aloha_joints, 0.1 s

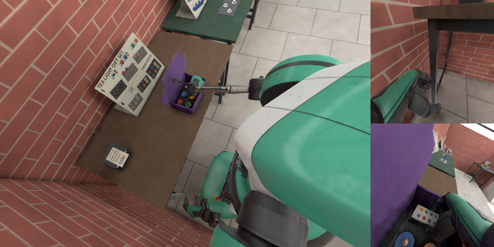R joints 12 29 -21 75 -13 -78 116, 467 -433 859, 25 -8 -96, -2 -100 8, 21, tips 15 22 124, 15 72 125, 6 45 62, -10 42 56, -22 42 51. L joints -18 2 -3 47 12 20 43, 236 198 631, 36 -44 -82, -77 -64 1, 46, tips 15 -16 125, 21 -77 125, 4 -77 125, -12 -78 122, -27 -80 109. Torso joints 445. Base. Camera 137 110 1784, 27 -29 -92, -91 -40 -14
[-0.315, 0.038, -0.058, 0.814, 0.207, 0.354, 0.751, 0.48, 0.015, -0.016, 0.125, 0.021, -0.077, 0.125, 0.004, -0.077, 0.125, -0.012, -0.078, 0.122, -0.027, -0.080, 0.109, 0.209, 0.508, -0.366, 1.310, -0.226, -1.361, 2.019, 0.22, 0.015, 0.022, 0.124, 0.015, 0.072, 0.125, 0.006, 0.045, 0.062, -0.010, 0.042, 0.056, -0.022, 0.042, 0.051, 0.445, 0.000, 0.000, 0.000]

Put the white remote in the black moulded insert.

[-0.315, 0.038, -0.058, 0.814, 0.207, 0.354, 0.751, 0.48, 0.015, -0.016, 0.125, 0.021, -0.078, 0.125, 0.004, -0.077, 0.125, -0.012, -0.078, 0.122, -0.027, -0.080, 0.109, 0.211, 0.508, -0.364, 1.306, -0.218, -1.361, 2.011, 0.06, 0.016, 0.034, 0.122, 0.016, 0.061, 0.123, 0.006, 0.045, 0.062, -0.010, 0.042, 0.057, -0.021, 0.042, 0.051, 0.445, 0.000, 0.000, 0.000]
